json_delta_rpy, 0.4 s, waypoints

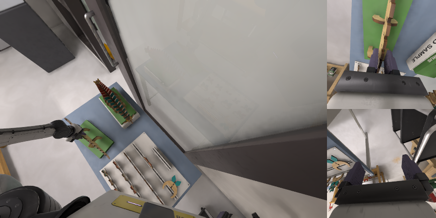R -23 -371 184, -30 7 -95, -62 -77 14, 94. L 211 564 150, 0 0 -100, 93 -37 0, 18. Camera 215 13 920, 36 9 -93, 24 -97 0

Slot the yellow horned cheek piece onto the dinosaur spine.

{"right": {"position": {"x": -0.2, "y": 0.2, "z": -0.1}}, "left": {"position": {"x": -27.6, "y": -31.4, "z": 57.5}, "rotation": {"roll": 0.6, "pitch": 0.9, "yaw": -1.5}}}
